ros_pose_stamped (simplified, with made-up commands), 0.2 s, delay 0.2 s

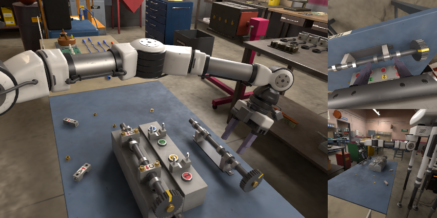R 789 -199 85, -45 9 -89, -18 -98 0, 61. Base. Camera 272 -499 530, 53 67 -52, 80 -59 6
pose: {position: {x: 0.7890, y: -0.1990, z: 0.0845}, orientation: {x: -0.968, y: 0.089, z: 0.234, w: 0.023}}
gripper: {position: 0.0614}
base: {forward: 0.0000, left: 0.0000, turn_left: 0.000}

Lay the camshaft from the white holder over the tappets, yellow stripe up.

pose: {position: {x: 0.7790, y: -0.1975, z: 0.0654}, orientation: {x: -0.968, y: 0.085, z: 0.234, w: 0.022}}
